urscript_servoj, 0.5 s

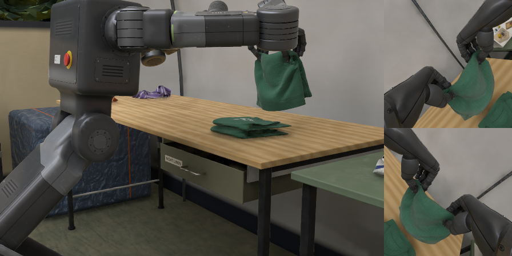R joints 95 46 -76 98 60 -55 37, 627 -150 1033, 31 13 -94, 87 35 34, 5, tips 14 39 123, 21 60 127, 3 58 126, -13 53 123, -28 52 109. L joints 84 15 -61 89 39 -73 42, 627 -30 1033, 32 -13 -94, -87 35 -34, 2, tips 17 -35 124, 22 -53 127, 1 -51 126, -12 -44 120, -27 -49 109. Torso joints 233. Base. Camera -448 -1191 1062, 55 82 -18, 83 -55 0
servoj([1.6568, 0.7989, -1.3258, 1.7053, 1.0536, -0.9535, 0.6454]) # right
rq_move(241) # right
set_thumb([0.014, 0.039, 0.123]) # right
set_index([0.021, 0.060, 0.127]) # right
set_middle([0.003, 0.058, 0.126]) # right
set_ring([-0.013, 0.053, 0.123]) # right
set_little([-0.028, 0.052, 0.109]) # right
servoj([1.4745, 0.2703, -1.0616, 1.5488, 0.6745, -1.2684, 0.7414]) # left
rq_move(249) # left
set_thumb([0.017, -0.035, 0.124]) # left
set_index([0.022, -0.053, 0.127]) # left
set_middle([0.001, -0.051, 0.126]) # left
set_ring([-0.012, -0.044, 0.120]) # left
set_little([-0.027, -0.049, 0.109]) # left
set_torso([0.233])
set_base([0.000, 0.000, 0.0000])

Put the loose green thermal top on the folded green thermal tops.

servoj([1.6027, 0.8192, -1.3318, 1.7461, 0.9760, -0.9146, 0.6931]) # right
rq_move(255) # right
set_thumb([0.021, 0.080, 0.099]) # right
set_index([0.019, 0.032, 0.114]) # right
set_middle([0.005, 0.045, 0.119]) # right
set_ring([-0.013, 0.050, 0.122]) # right
servoj([1.4216, 0.2884, -1.0783, 1.5892, 0.6202, -1.2406, 0.7689]) # left
rq_move(255) # left
set_thumb([0.021, -0.079, 0.100]) # left
set_index([0.018, -0.024, 0.112]) # left
set_middle([0.006, -0.037, 0.118]) # left
set_ring([-0.011, -0.042, 0.119]) # left
set_little([-0.028, -0.050, 0.109]) # left
set_base([0.000, 0.000, 0.0002])
